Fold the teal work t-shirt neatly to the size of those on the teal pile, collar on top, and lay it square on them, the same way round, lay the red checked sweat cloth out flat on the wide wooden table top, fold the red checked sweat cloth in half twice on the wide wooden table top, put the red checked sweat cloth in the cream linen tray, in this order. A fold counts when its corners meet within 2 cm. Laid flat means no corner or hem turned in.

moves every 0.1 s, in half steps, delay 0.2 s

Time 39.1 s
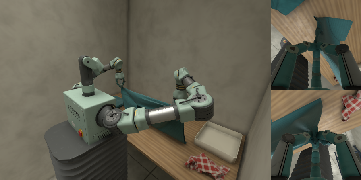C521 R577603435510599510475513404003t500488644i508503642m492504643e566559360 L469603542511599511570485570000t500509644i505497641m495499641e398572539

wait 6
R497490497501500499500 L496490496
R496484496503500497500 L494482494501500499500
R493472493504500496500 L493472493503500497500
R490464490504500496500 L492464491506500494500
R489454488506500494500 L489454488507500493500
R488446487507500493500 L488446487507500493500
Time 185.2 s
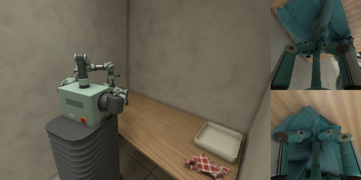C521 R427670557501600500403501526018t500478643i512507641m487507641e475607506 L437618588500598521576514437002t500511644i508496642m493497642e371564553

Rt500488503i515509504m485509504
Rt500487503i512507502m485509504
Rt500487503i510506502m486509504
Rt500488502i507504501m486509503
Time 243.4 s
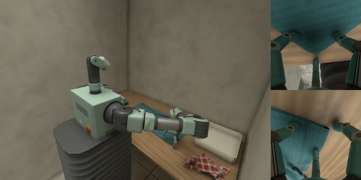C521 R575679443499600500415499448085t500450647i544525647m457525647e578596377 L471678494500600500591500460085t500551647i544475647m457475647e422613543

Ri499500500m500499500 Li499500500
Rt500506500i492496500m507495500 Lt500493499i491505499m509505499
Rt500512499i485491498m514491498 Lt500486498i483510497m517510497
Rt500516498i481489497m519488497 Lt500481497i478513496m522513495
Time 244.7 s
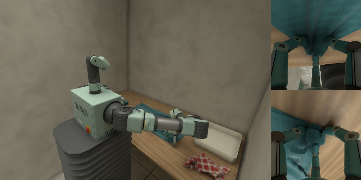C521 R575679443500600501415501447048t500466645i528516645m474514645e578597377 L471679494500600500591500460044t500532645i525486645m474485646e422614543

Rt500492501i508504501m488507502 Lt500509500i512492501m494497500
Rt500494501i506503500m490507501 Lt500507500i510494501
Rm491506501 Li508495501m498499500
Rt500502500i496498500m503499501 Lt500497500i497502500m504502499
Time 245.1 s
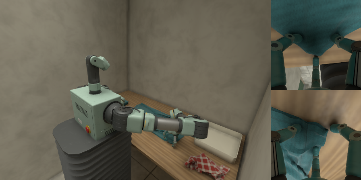C521 R575679443500600501415500448072t500454646i539522646m463521646e578596377 L471679493500600500591500460074t500546646i538478646m462478646e422614543

Rt500512499i484491498m515491498 Lt500486498i483510497m516509496
Rt500522495i472484492m528484492 Lt500475495i470517492m528516491
Rt500526493i469482488m532481488 Lt500472493i467519488m530518488
Rt500517496i482490494m519489494 Lt500482496i481511493m518510494
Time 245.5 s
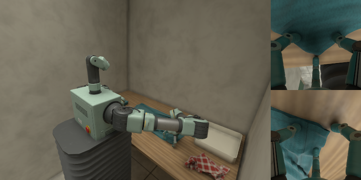C521 R575679443500600501415500448070t500456646i536521646m463522646e578596376 L471679494500600501591500460068t500545646i537479645m466480645e422613543

Rt500506500i496498501m505497501 Lt500494500i496503501m504502501
Rt500500503i504503505m498502505 Lt500501503i504497506m496497506
Rt500497503i505504504m496503504 Lt500503503i505496505m495496505
Rt500491503i511507504m489506504 Lt500510503i512493505m488493505
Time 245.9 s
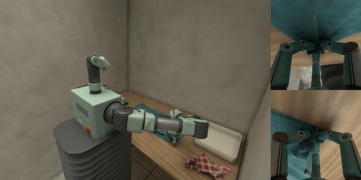C521 R575680443500600500415500447015t500479641i511506639m489506639e578597377 L471680494500600500591500460012t500519641i510495638m490495638e422614543

Rt500484503i518510504m481511504 Lt500515502i519489504m481489504
Rt500482503i519510504m480511504 Lt500537504i495503499m505503499
Rt500483503i513507502m482510503 Lt500502499i462522487m539523486
Rt500486502m485509502 Li462522488m540523487
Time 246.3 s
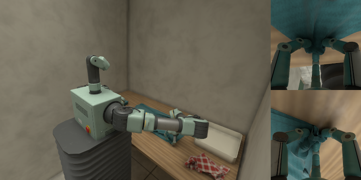C521 R575679443500600500415500447035t500473644i523513645m480512644e578597377 L471679493500600500591500460034t500527644i520488644m478487645e422614543

Rt500490501i504503500m487507501 Lt500491498i478512494m522513494
Ri502501500m489506501 Lt500501500i483503494m518503494
Rt500503500i495498499m503498500 Lt500504501i487499495m514499495
Rt500515498i483490496m518490497 Lt500504502i502490500m498490500
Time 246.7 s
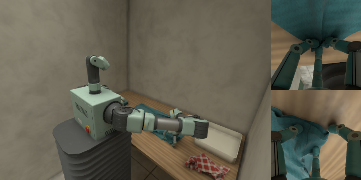C521 R575679443500600501415500447067t500457647i535520647m464521646e578596377 L471679494500600500592500460017t500532644i507504646m492504646e422613543

Rt500525493i472484489m531482489 Lt500503501i520480500m481480500
Rt500528490i470483485m533481485 Lt500503501i525478500m475478500
Rt500517495i483490493m519489492 Li528480500m474481499
Rt500504502i499499503m502499503 Lt500503501i524484500m479487498
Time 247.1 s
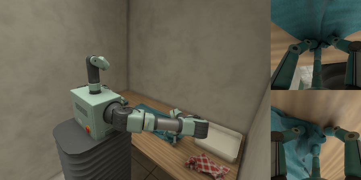C521 R575679443500600501415500447037t500470644i520512642m478513643e578597377 L471679494500600500591500460023t500537646i510497645m488496647e422613543

Rt500497505i503503506m497504506 Li518488499m486491497
Ri503503505m496503505 Lt500503501i513492500m498499500
Rt500500501m498502503 Lt500497500i496503501m507504501
Rt500468506i499500500m501500501 Lt500487497i478514497m521513497
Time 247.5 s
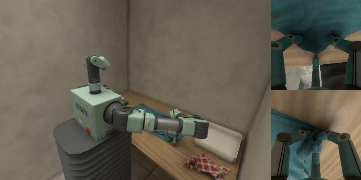C521 R575680443500600500415500447010t500483642i510505640m490505640e578597377 L471679494500600500591500460068t500537646i538477645m461477645e422613543

Rt500483503i476486490m524486491 Lt500477492i465521489m530518489
Rt500496499i467481487m532481487 Lt500475490i464521484m531519485
Rt500502498i476487493m524487493 Lt500485495i481511492m517510493
Rt500498499i480496493m520495493 Lt500498502i499501503m501500503
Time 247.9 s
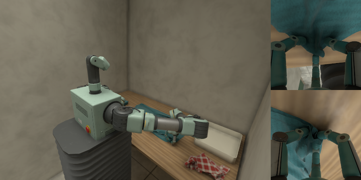C521 R575679443500600500415500447017t500469646i509504642m492504642e578596377 L471679494500600500592500460034t500525643i522487642m479488642e422614543

Rt500494501i481500493m517500493 Lt500501504i503497506m496497506
Ri490505496m508505496 Lt500506504i507495506m493496506
Rt500498502i509510499m491515500 Lt500511503i513492506m487492506
Ri519515499m480521500 Lt500527506i505497504m495497504
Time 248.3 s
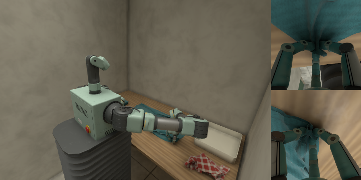C521 R575679443500600500415500447019t500468644i509494648m493494647e578596377 L471680494500600500591500460009t500514642i510495639m490494640e422614543

Ri523518499m477521500 Lt500533505i484509495m517510495
Rt500499501i521518499m477518500 Lt500499497i458524481m544525480
Ri511513500m482513500 Lt500494496i468519488m533519487
Rt500499501i501505500m487509500 Lt500495498i479509494m521509493
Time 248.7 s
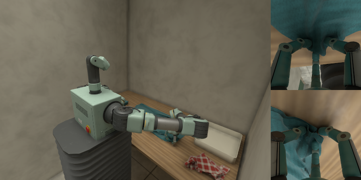C521 R575679443500600501415500447037t500467646i523507646m481510645e578596377 L471679494500600500591500460029t500534647i514492644m485491645e422613543

Rt500500501m495503501 Lt500505501i483501494m518501494
Rt500508498i488493497m512492498 Lt500507502i486498495m516498495
Rt500516494i479487492m525484493 Lt500506501i487497495m514497495
Rt500521491i474485488m530481488 Lt500505501i489497497m513497496
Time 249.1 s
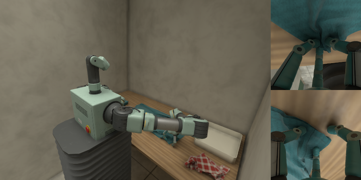C521 R575679443500600501415501447058t500467646i531519646m465522645e578596377 L471679494500600500591500460018t500532644i506506647m492506647e422613543

Rt500513496i485491494m518489494 Lt500504501i490497497m511497497
Rt500503501i498499501m503498501 Li490497498m511497497
Rt500498504i504503505m497503505 Lt500502500i491497497m510497497
Rt500495504i507505505m494504505 Lt500499500i498493499m503493499
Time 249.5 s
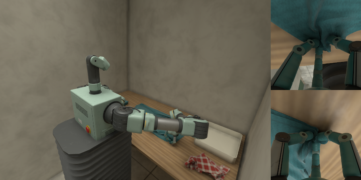C521 R575680443500600500415500447007t500486639i508505637m491505637e578597377 L471678493500600500591500460021t500539646i507505648m492505648e422613543

Rt500489504i512507506m488507506 Lt500495500i511485500m490485499
Rt500485504i515508505m485508505 Lt500492500i519481499m482481498
Rt500485503i513507504m486508504 Li521483499m480483499
Rt500488502i512507503m487507503 Lt500495501i520486500m481487500
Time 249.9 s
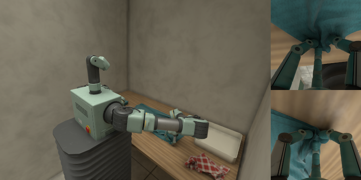C521 R575680443500600500415500447019t500483643i515509643m486508643e578597377 L471679493500600500591500459020t500538646i508500647m491500647e422613543

Rt500489502i506503501m489506502 Li515490500m491495500
Li511493500m498499500
Rt500499502i498499501m497502502 Lt500497500i502499501m503502501
Rt500507499i489494497m509495498 Li497502501
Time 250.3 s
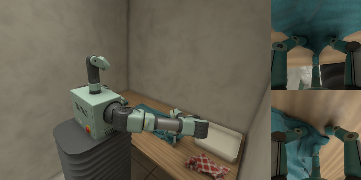C521 R575679443500600500415500447046t500469645i528516646m474514645e578596377 L471679493501600500591499459051t500532647i529482646m470483646e422613543

Rt500517494i476486489m522488490 Li498502501m500501500
Rt500525489i469482482m531483483 Lt500488496i489507497m512507495
Rt500516494i482490490m519489490 Lt500479492i478513491m523513489
Rt500503501i497499501m504498501 Lt500479491i476514489m525514487
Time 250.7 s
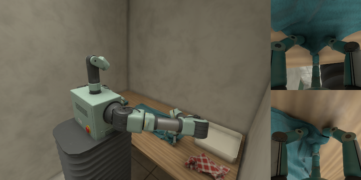C521 R575679443500600500415500447028t500475644i517510643m481510643e578597377 L471679494501600500591499460049t500530647i531481646m473484647e422613543

Rt500498503i501502504m500501504 Lt500490497i488507496m512507495
Rt500498503i502502504m499502504 Lt500499502i500500503m500500503
Rt500500502 Lt500501503i503498504m497498504
Rt500498501i503503502m496503502 Lt500505503i504498503m495497504
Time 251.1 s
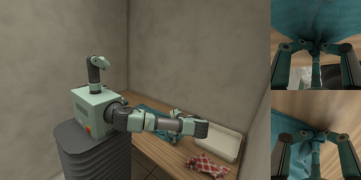C521 R575680443500600500415500447007t500485642i509504641m491504641e578597377 L471680494500600500591500460006t500510640i512493639m492496638e422614543

Rt500493502i509506503m491506503 Lt500511503i507496503m490494504
Rt500489503i512507504m487507504 Lt500514503i508495504m488493505
R499500499t500488504i511506503m488507504 Lt500513503i507496503m490494503
Rt500489503m488507503 Lt500511503i506497503
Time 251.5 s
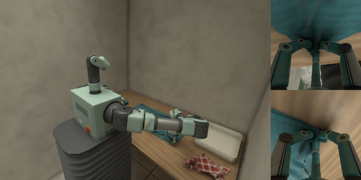C521 R575680443500600500415500447013t500484643i513508644m488507643e578597377 L471679494500600500591500460017t500515643i517490643m487492643e422614543

Rt500490503i505503501m490506503 Lt500509503i505497503
Rt500491502m491505502 Li505497502
Rt500495502i501500500m495503502 Lt500501501i501499501m502501500
Rt500505499i491494497m507496498 Lt500494498i493504497m508505497
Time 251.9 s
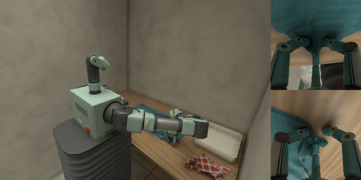C521 R575679443500600500415500447035t500475646i523513647m479512645e578596377 L471679493500600500591500460036t500526646i522488646m477487646e422613543

Rt500514495i480489491m518490492 Lt500487495i484509492m516510492
Rt500521490i473485484m526485485 Lt500483493i479512489m520512489
Rt500516493i482490489m519489489 Lt500489496i486508494m513507494
Rt500504500i494497499m506497499 Lt500497500i496502500m503501500
